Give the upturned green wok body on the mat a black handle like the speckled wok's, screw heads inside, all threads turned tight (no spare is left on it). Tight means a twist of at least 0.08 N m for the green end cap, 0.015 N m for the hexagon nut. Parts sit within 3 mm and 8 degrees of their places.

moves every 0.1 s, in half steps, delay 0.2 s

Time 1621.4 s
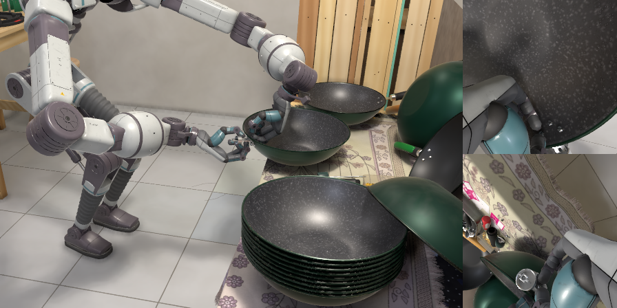C528 R517677620591460509541589481000t523544633i527573636m509554590e389637544 L520676621413539471476413456000t524457634i527427635m508446592e520615732

R496502501467518488500
R500500500465518489500
R502502500465518489500m500500501
R502502500467518488500e524524528
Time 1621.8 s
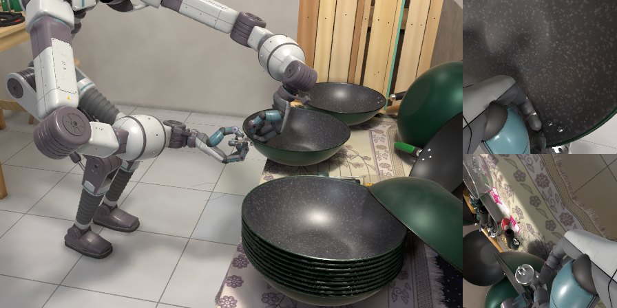C528 R516678620589456509543578455000t524543634i527573636m509554592e393643550 L520676621413539471475413456000t524457634i527427635m508446592e520615732

R502502502469516488500
R504500499467516490500
R502500502467518490500
R502498500476514491500
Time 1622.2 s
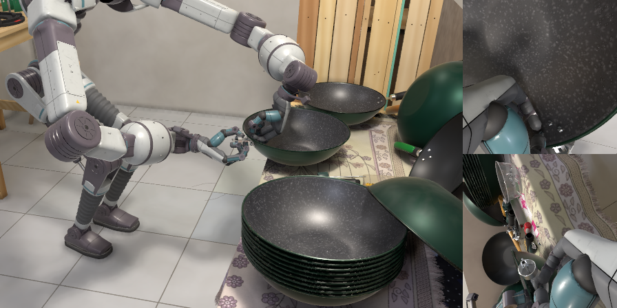C528 R516678619587451510541558429000t524543634i527573636m509554593e397648555 L520676621413539471475413456000t524457634i527427635m508446592e520615732

hold
hold
Rt500501500i500499500
Rt500504500i500496500
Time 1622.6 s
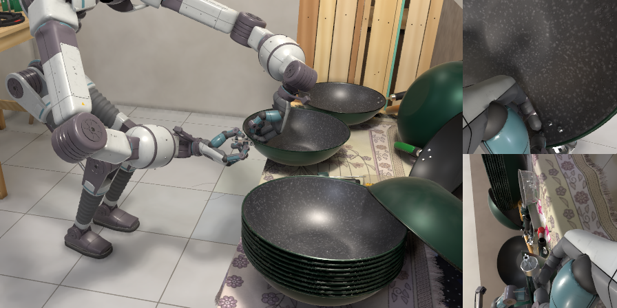C528 R517678619586449510539551423000t524543634i527573636m509554593e399650558 L520676621413539471475413456000t524457634i527427635m508446592e520615732

Rt500505500i501495500
Rt500505500i501495500
Rt500504499i500500499
Rt500501499i500498499
Rt501503497i501495497m500500498
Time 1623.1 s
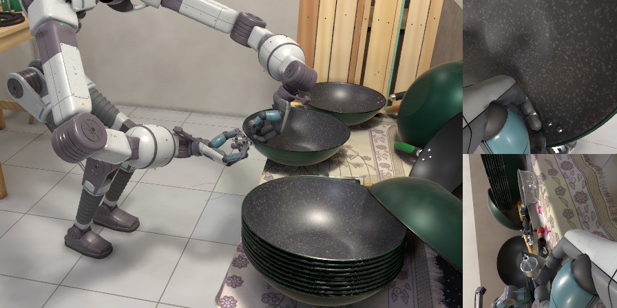C528 R517678619586449510539551423000t524547634i528570637m509554593e399650558 L520676621413539471476413456000t524457634i527427635m508446592e520615732

Rt501503497i501493497m500499496
Rt501502499i501495498
Rt500503499i500496498m500500496
Rm500500496
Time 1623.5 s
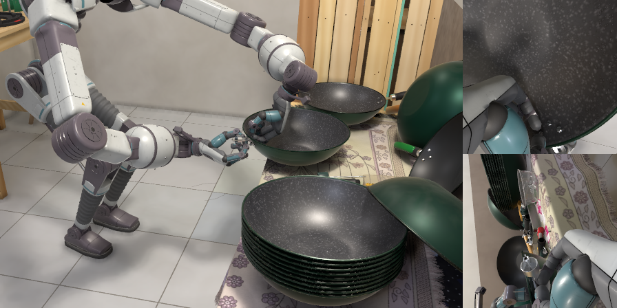C528 R517678619586449510539551423000t524547633i527569636m509554590e399650558 L520676621413539471476413456000t524457634i527427635m508446592e520615732

Rm500500496
Rm500500496
hold
hold
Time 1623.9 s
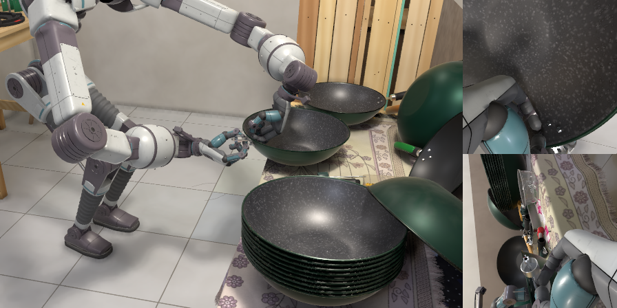C528 R517678619586449510539551423000t524547633i527569636m509554585e399650558 L520676621413539471476413456000t524457634i527427635m508446592e520615732

R500500502513492505500t501503498m500501498
R498500502528486509500
R498498500533484510500
R498498500533484512500t501504498i501496498m500501499e486474470
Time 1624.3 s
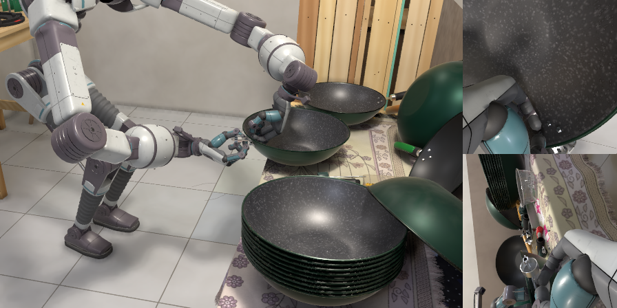C528 R517678620586451510541557429000t524546633i527569636m509554583e397649556 L520676621413539471476413456000t524457634i527427635m508446592e520615732

R498498500533484512500t501505498i501495498m500501498
R498498500533482510500i501495497
R498500500533482510500t501506497i501494496m500500498
R498498500533484512500t501507497i501493496
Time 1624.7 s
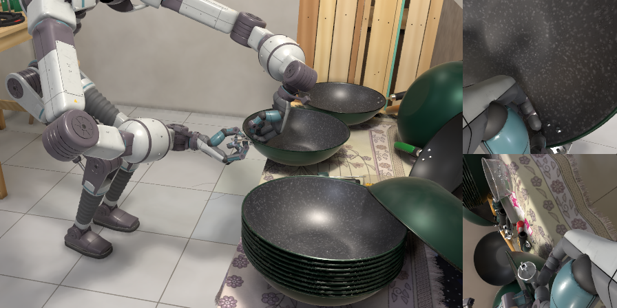C528 R517678620589455508543576451000t524547633i527569636m509556581e394644550 L520676621413539471476413456000t524457634i527427635m508446592e520615732

R498498500533484512500
R498498500531484510500m500500499
R500498498520488506500
hold
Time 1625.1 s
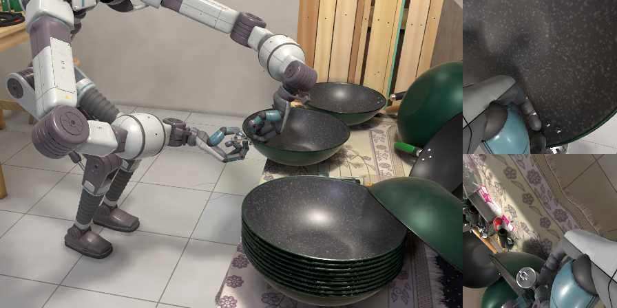C528 R516678620591459508541588477000t523547633i527569636m509555579e389639545 L520676621413539471476413456000t524457634i527427635m508446592e520615732

Rt501506497i501494496
R500500500t501503498i501496497
Rt501502499i501497499
Rt500501500i500499500
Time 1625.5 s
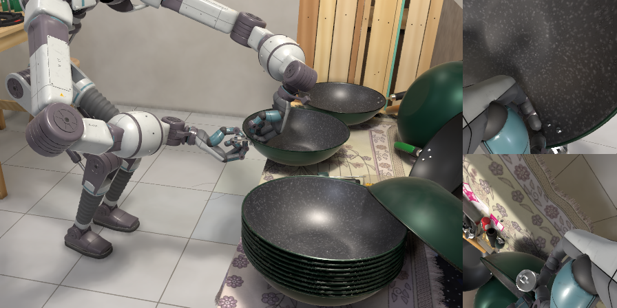C528 R516678620591460509541590483000t524547633i527570636m509555579e388638544 L520676621413539471476413456000t524457634i527427635m508446592e520615732

Rt500499500i500500501
Ri500501500
Rt500498500
Rt500498500i500502499m500500501
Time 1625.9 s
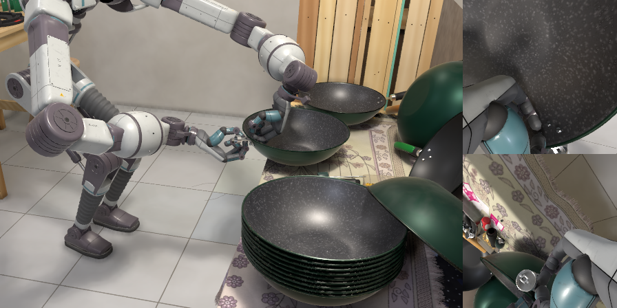C528 R516678620591460509541590483000t524546633i527570637m509555579e388638544 L520676621413539471476413456000t524457634i527427635m508446592e520615732

Rt500497500i499503499m500499506
Rm500500507
Rm500500507
Rm500500507
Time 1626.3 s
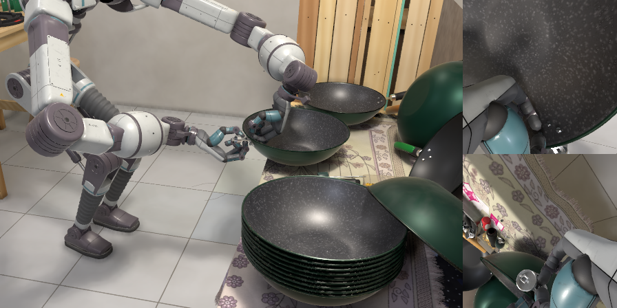C528 R516678620591460509541590483000t524544633i527573635m509555584e388638544 L520676621413539471476413456000t524457634i527427635m508446592e520615732

R500500500498502500500m500500503
R500500500487508496500m500500503e514506509
R500502500474512491500m500500503
R500502500467516488500
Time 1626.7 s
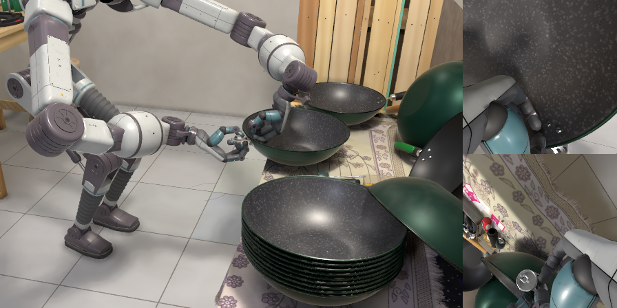C528 R516677620591459508542588476001t524543633i527573635m509555590e390638545 L520676621413539471476413456000t524457634i527427635m508446592e520615732

R500504500465516489500
R500502500465518491500m500500501
R500500500467518490500
R502502500467518488500
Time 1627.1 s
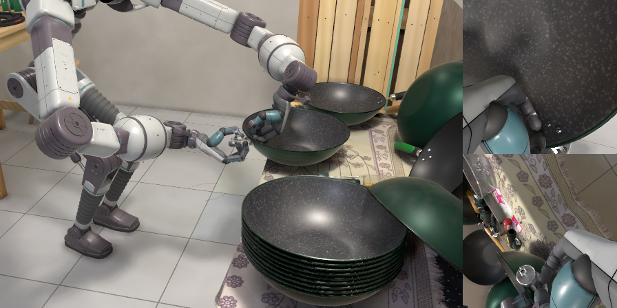C528 R516678620589455509543575449001t524543633i527573635m509555592e393644550 L520676621413539471476413456000t524457634i527427635m508446592e520615732

R504500499467516488500
R502500502467516488500e525520525
R502500500469516490500
R502500500482510493500
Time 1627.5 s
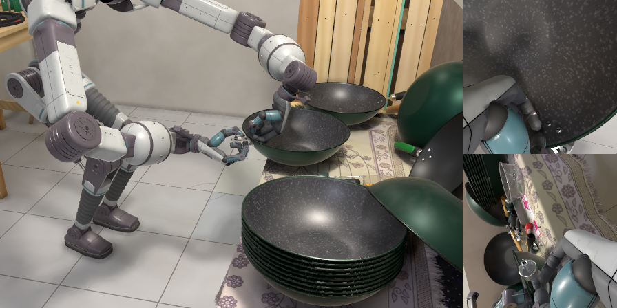C528 R516678620587451510541558430001t524543633i527573635m509555592e398648556 L520676621413539471475413456000t524457634i527427635m508446592e520615732

R502500500
hold
hold
R498500502500502500500t500502500i500498500
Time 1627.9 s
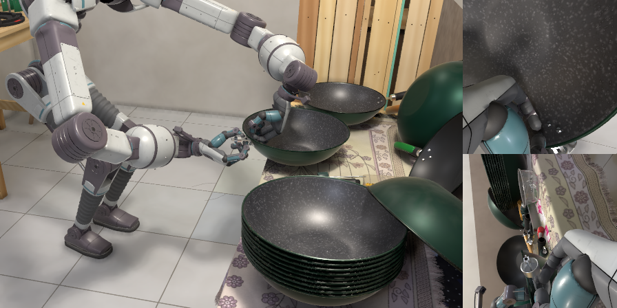C528 R517678620586450510539551423001t524543633i527573635m509555592e400650558 L520676621413539471475413456000t524457634i527427635m508446592e520615732

R497500505t501505500i501495500
R497500505500502500500
Rt500504500i500495500
R500500500t500504500i500501500
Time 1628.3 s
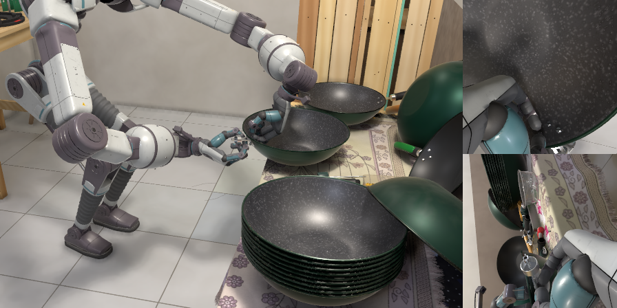C528 R516678620586450509538551423000t524547633i527570636m509555592e400651559 L520676621413539471476413456000t524457634i527427635m508446592e520615732

Rt500501499i500498499
Rt501503497i501495497m500500497
Rt501505496i501492495m500499496
hold
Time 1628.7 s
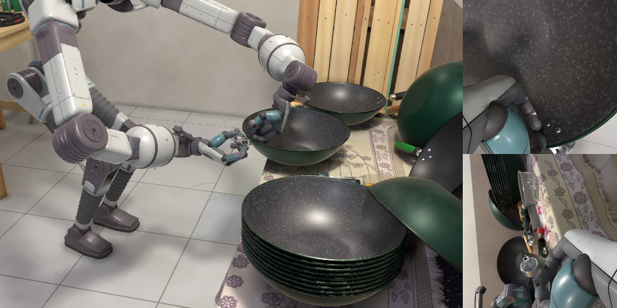C528 R516678620586450509538551423000t524547633i527570636m509555592e400651559 L520676621413539471476413456000t524457634i527427635m508446592e520615732

Ri501493496m500500496
Rt501507497m500500496
Rm500500496
R500500500502498502500m500500496
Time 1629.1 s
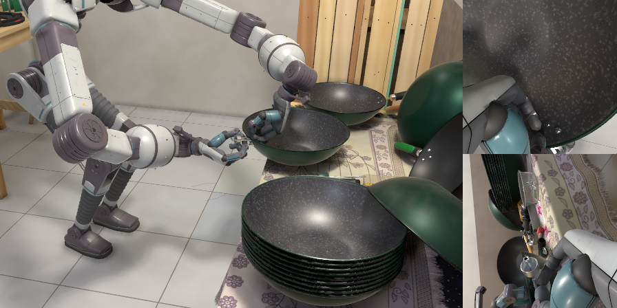C528 R516678620586450509538551423000t524547633i527569636m509554586e400651559 L520676621413539471476413456000t524457634i527427635m508446592e520615732

R498500500515494503500
R498500500526488507500m500500496
R498500500533484510500
R496498501535482511500m500501497
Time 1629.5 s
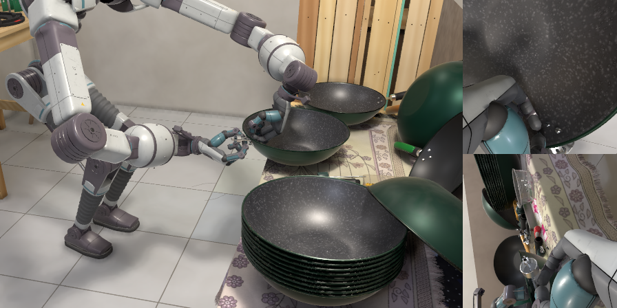C528 R516678620587451508540559430000t524547633i527569636m509554582e398650557 L520676621413539471476413456000t524457634i527427635m508446592e520615732

R498498502533482512500e484472471
R498498500533484510500
R498498500533484510500
R498498500533482512500
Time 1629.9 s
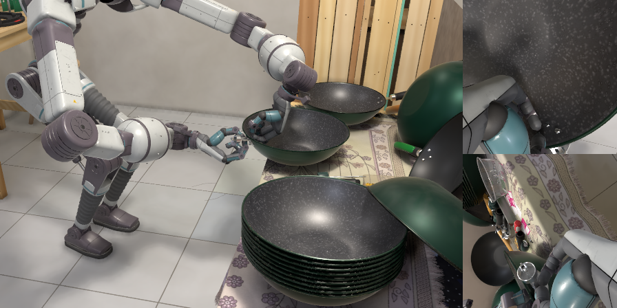C528 R516678620589455507543577453000t524547633i527570636m509555579e394645551 L520676621413539471476413456000t524457634i527427635m508446592e520615732

R498498500535482511500
R498498498531484510500
R500498498518490507500
hold
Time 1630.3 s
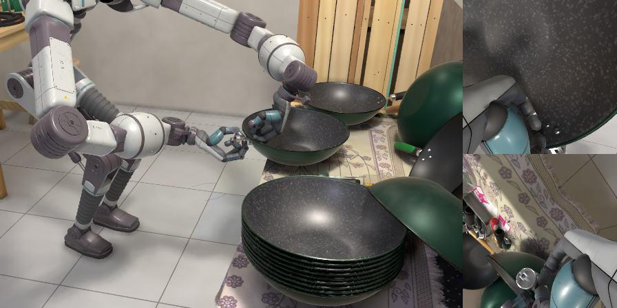C528 R516678621591460507540590481000t523547633i527570636m509555579e389639545 L520676621413539471476413456000t524457634i527427635m508446592e520615732

R500500500t502506497i501493497m500501499
Rt502505497i501494497
Rt501504498i501495498
Rt500501499i500499499m500499500
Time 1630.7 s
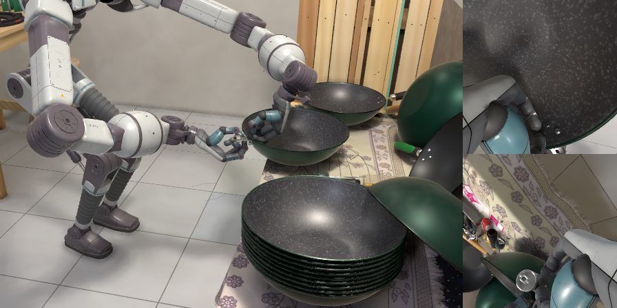C528 R516678621592461508540590482000t524547633i527569636m509556579e389639545 L520676621413539471476413456000t524457634i527427635m508446592e520615732

Rt499500500i500501500m500499501
Rt500499500
Rt500498500i500502500
Rt500497500i499503500m500499503
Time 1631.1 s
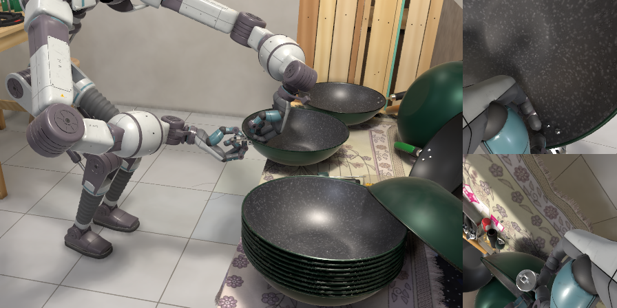C528 R516678621592461508540590482000t523546633i527570636m509555579e389638545 L520676621413539471476413456000t524457634i527427635m508446592e520615732

Rm500500507
Rt501498500m500500507
R500500500500500498500i500501499m500500508
R500500500487506495500m500500507e512506508
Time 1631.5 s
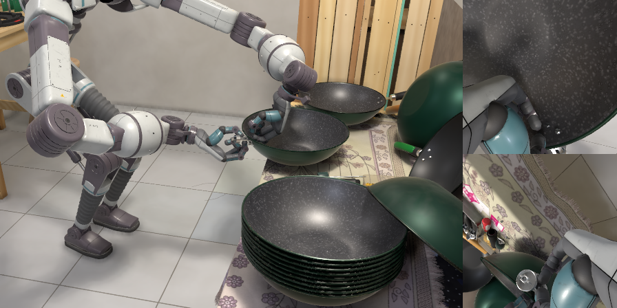C528 R516678621592461508540590482000t524544633i527573636m509555586e389638545 L520676621413539471476413456000t524457634i527427635m508446592e520615732

R500502500472514493500
R502502500467516490500
R500504500467516490500m500500501
R500502500467518488500
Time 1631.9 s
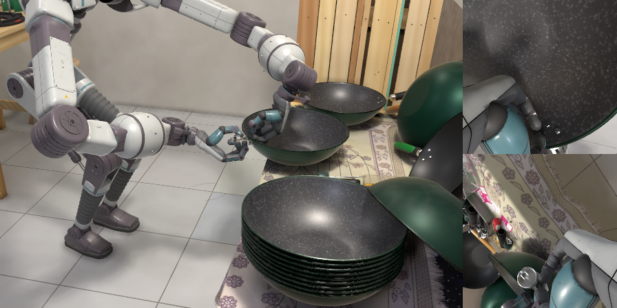C528 R516678620590458508542584465000t524543633i527574635m509555592e392641548 L520676621413539471476413456000t524457634i527427635m508446592e520615732

R500502500467518488500
R502502500465518491500
R502500500465516491500
R502500502467516490500e526518527
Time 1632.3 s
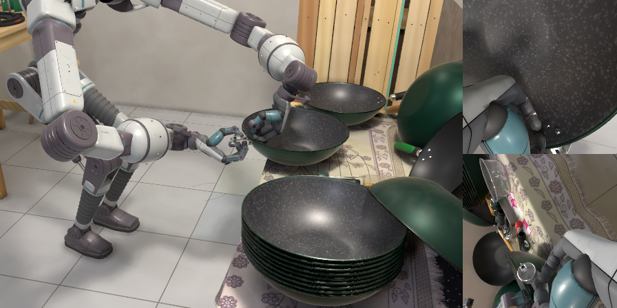C528 R516678620588453508541566437000t524543633i527574635m509554592e395647554 L520676621413539471475413456000t524457634i527427635m508446592e520615732

R502502500469516490500
R502500502482510493500
R502500500495504497500
hold
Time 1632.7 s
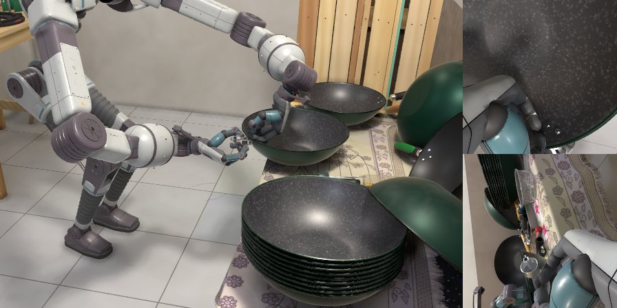C528 R516678620586450510538551423000t524543633i527574635m509554592e399650558 L520676621413539471476413456000t524457634i527427635m508446592e520615732

hold
R496500503500502500500 L493500504500504500500
R495500505 L485500507500508500500
L489500506
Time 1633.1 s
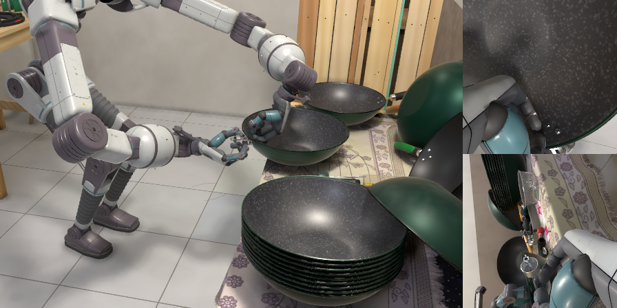C528 R516678620586450509538551423000t524543633i527574635m509554592e400651559 L519676621412539472475413457000t524457634i527427635m508446592e520615732

hold
hold
hold
Rt500503500i500497500
Rt500505500i501496500
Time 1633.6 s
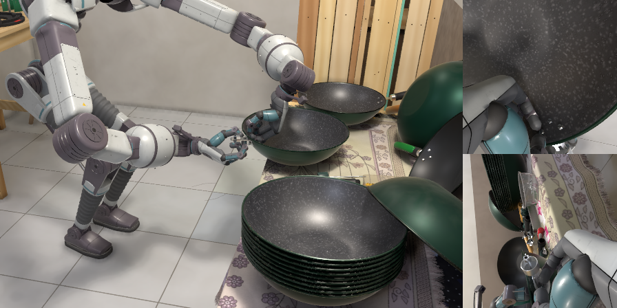C528 R516678621586450509538551423000t524543633i527574635m509554592e400651559 L518676622412539474474413457000t524457634i527427635m508446592e520615732

Ri501495500
Rt500504500i500501500
Rt500503500i500501500
Rt500500499i500498499
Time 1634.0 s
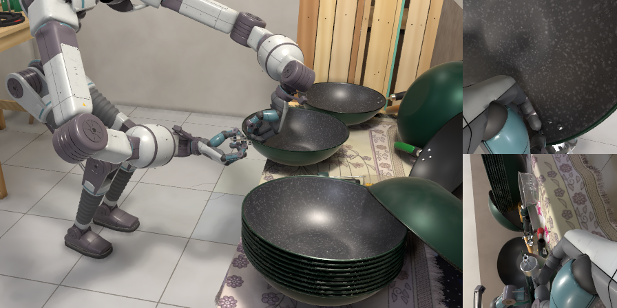C528 R516678621586450509538551423000t524548633i527571636m509554592e400651559 L518676622412539474474413457000t524457634i527427635m508446592e520615732

Rt501502498i501494498m500500497
Rt501504497i501492497m500499496
Rt501506497
Rm500500496
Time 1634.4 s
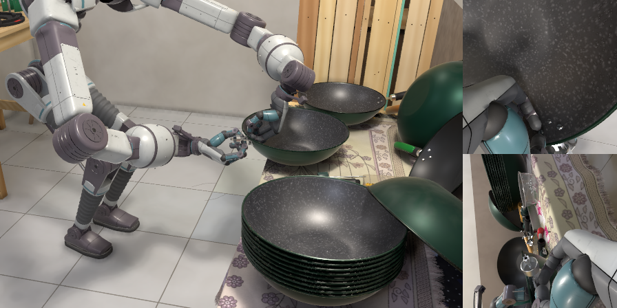C528 R516678621586450509538551423000t524547633i527570636m509554590e400651559 L518676622412539474474413457000t524457634i527427635m508446592e520615732

Rm500500496
Rm500500496
R502500502500502500500m500500496
hold
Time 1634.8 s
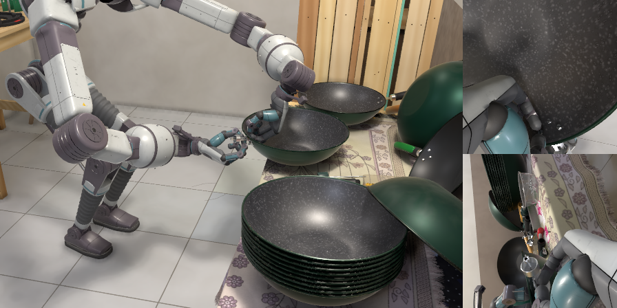C528 R516678621586450508537551422000t524547633i527570636m509554585e400651559 L518676622412539474474413457000t524457634i527427635m508446592e520615732

R503500504m500500496
hold
hold
R500498500m500501498
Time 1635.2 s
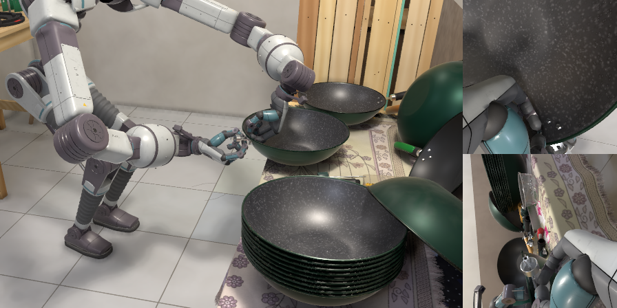C528 R516678621586450508537551422000t524547633i527570636m509554580e400652560 L518676622412539474474413457000t524457634i527427635m508446592e520615732

hold
hold
hold
L502506502503504493500
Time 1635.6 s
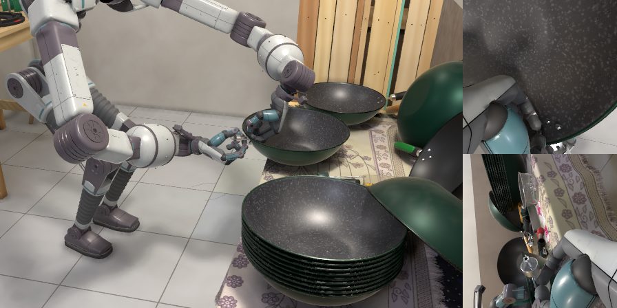C528 R516678621586450508537551422000t524547633i527570636m509555579e400651560 L518676622412539474474413457000t524457634i527427635m508446592e520615732

L505512505505508487500
L500508502506506489500
L496504501
L496504499
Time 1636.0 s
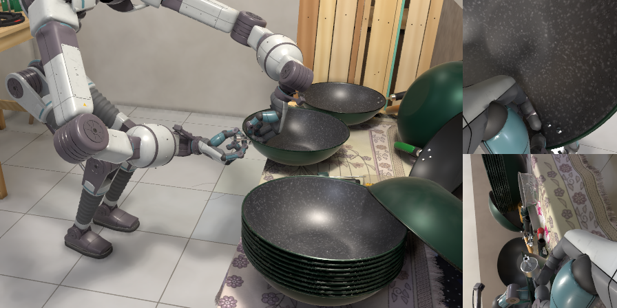C528 R516678621586450508537551422000t524547633i527570636m509555579e400651560 L518678623414546478467417456000t524457634i527427635m508446592e520614731

L496502501
L498500500
hold
Lt500499500
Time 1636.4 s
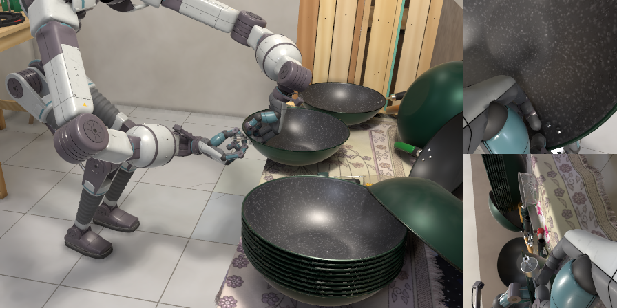C528 R516678621586450508537551422000t524547633i527570636m509555579e400651560 L518678623414546479467417456000t524457633i527427635m508446592e520614731

hold
hold
Li500503501
Li501504501
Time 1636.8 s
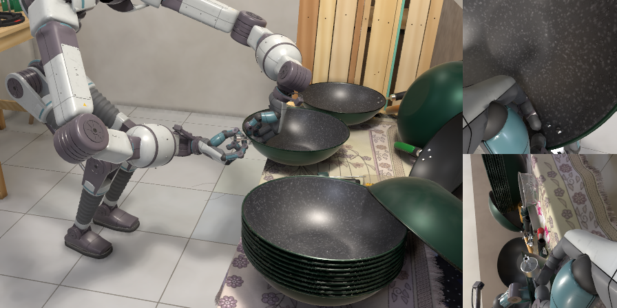C528 R516678621586450508537551422000t524547633i527570636m509555579e400651560 L518678623414546479467417456000t524456633i527427635m508446592e520614731

Li501505500
Li501506500
Lt500498499i500501499
Li500500499m501500497
Ri502493496m500501500 Lt500496499i500501499m501500496
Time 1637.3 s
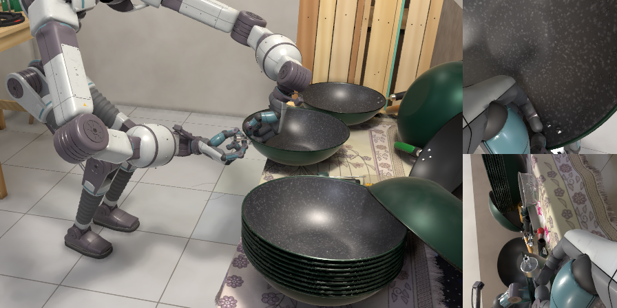C528 R516678621586450508537551422000t524547633i527570636m509555579e400651560 L518678623414546479467417456000t524456634i528433636m508446592e520614731

Li500502499
Lm500500497
Lm500500497
hold
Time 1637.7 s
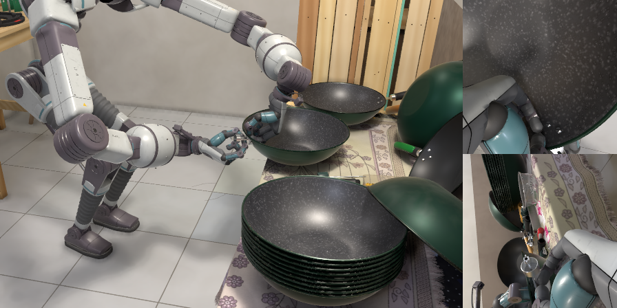C528 R516678621586450508537551422000t524548633i528570636m509556579e400652560 L518678623414546479467417456000t524455634i527432635m509446588e520614731

hold
hold
hold
R496498501515494503500
R494498501528488509500
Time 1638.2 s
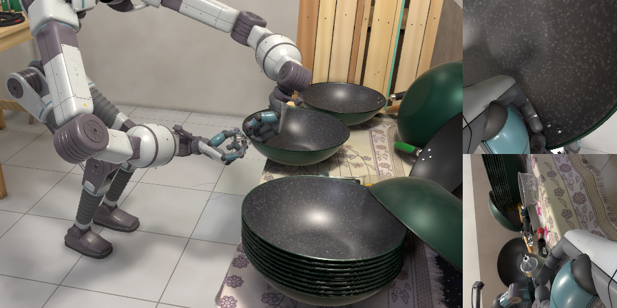C528 R516678621586450508537551422000t524548633i528570636m509556579e400652560 L518678623414546479467417456000t524455634i527432635m509446586e520614731

R494498501533486510500
R496498501535484509500i500494497
R498500500535482509500i500495498e484474469
R498498500533482510500
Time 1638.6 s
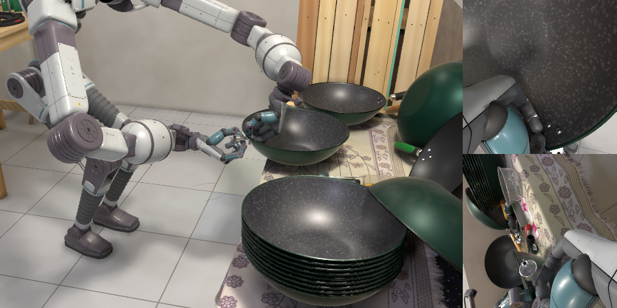C528 R515678621588453505540569440000t525551632i528567634m509556579e395649555 L518678623414546479467417456000t524455634i527432635m509446586e520614731

R498498500533484510500
R500498500520490506500t501504498i501496498
R500500500507496503500
hold
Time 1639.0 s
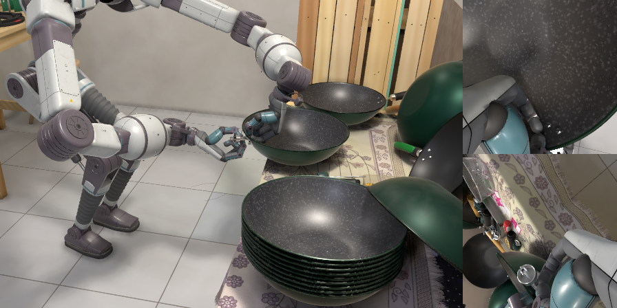C528 R515677622590457505541582462000t525550632i528566634m509556579e392644550 L518678623414546479467417456000t524455634i527432635m509446586e520614731

Ri500496499m500500499
R500500500500500500500t500502499i500498499
Rt500499500i500501500m500499503
Rt500495501i500506501m500499507
Rt500493501i499508501m500497511
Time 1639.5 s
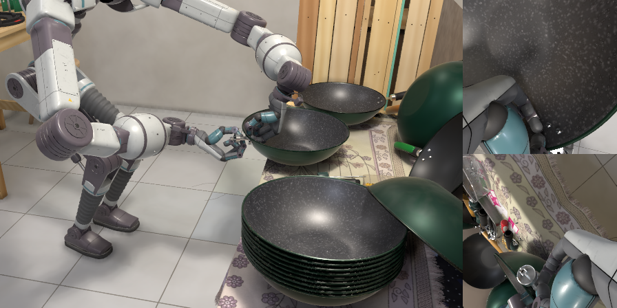C528 R515677621590457505541583462000t524550632i528566634m509556579e392644550 L518678623414546479467417456000t524455634i527432635m509446586e520614731

Ri499506501m500499510
Rm499500508
R502500500496502499500
R506502501485506497500i500499500
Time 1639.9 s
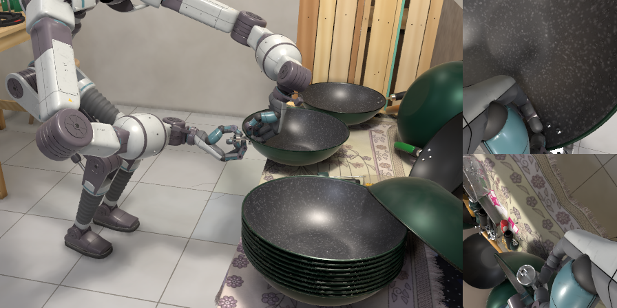C528 R515677621590457505541583462000t524543633i527574635m509554591e392644550 L518678623414546479467417456000t524455634i527432635m509446586e520614731

R509504502474512493500
R506502501470514492500
R502502500470514492500t500501500
R502500500470516492500
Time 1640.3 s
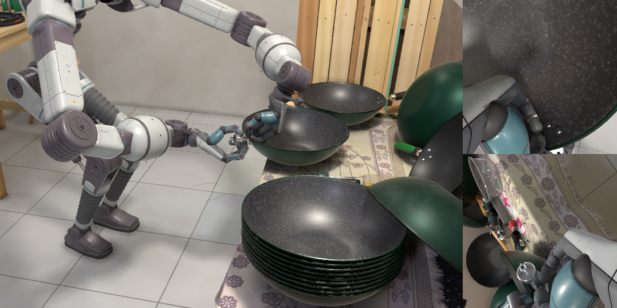C528 R516678622589454506541572443000t524543633i527573635m508554593e395647554 L518678623414546479467417456000t524455634i527432635m509446586e520614731

R502500500470516492500
R502500502472514491500
R502500500474514491500e520512520
hold
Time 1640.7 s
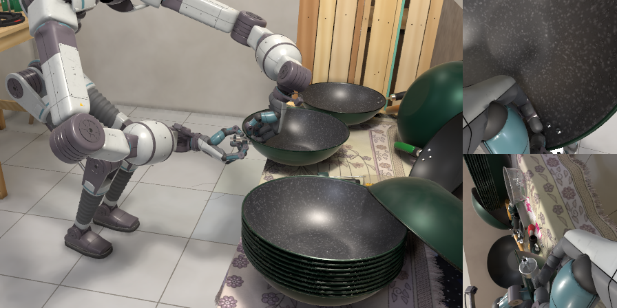C528 R516678621587451507538557427000t524544633i527573635m508554593e399651559 L518678623414546479467417456000t524455634i527432635m509446586e520614731

hold
R500500500500500500500
hold
hold
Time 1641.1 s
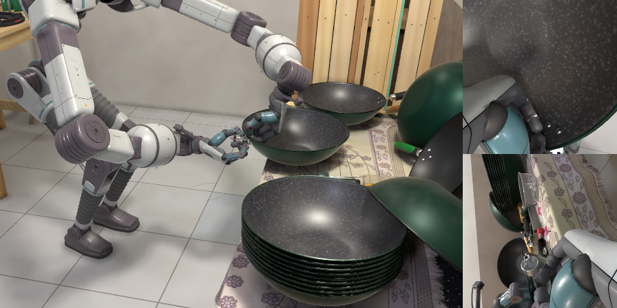C528 R516678621586450507536551422000t524544633i527573635m508554593e401652560 L518678623414546479467417456000t524455634i527432635m509446586e520614731

Rt500502500i500498500
Rt500504500i501495500
R500500502
Rt500504500i501495500
Rt500500501i500498500
R500498500t500501499i500497498m500500499
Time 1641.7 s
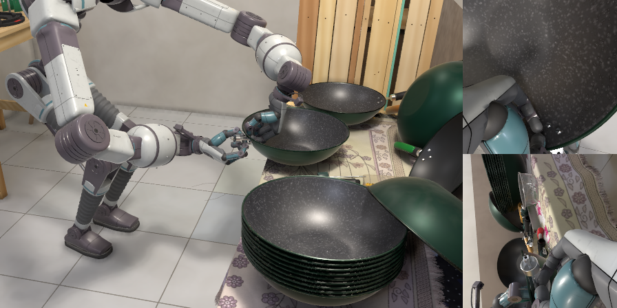C528 R516678622586450507536551422000t524547633i528570636m508554593e401652560 L518678623414546479467417456000t524455634i527432635m509446586e520614731

Rt500504498i500495497m501500496
Rt501506496i501493496
Rt501505497i501494497m500500496
Rt501503498i501496498m500500496
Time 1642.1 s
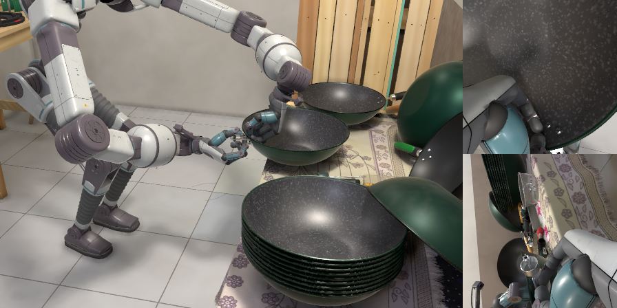C528 R516678621586450507536551422000t524547633i527570636m509554589e400652560 L518678623414546479467417456000t524455634i527432635m509446586e520614731

Rt500502498i500497498m500500496
Rt500502499m500500496
R500500502502500500500m500500496
R498500502513494504500
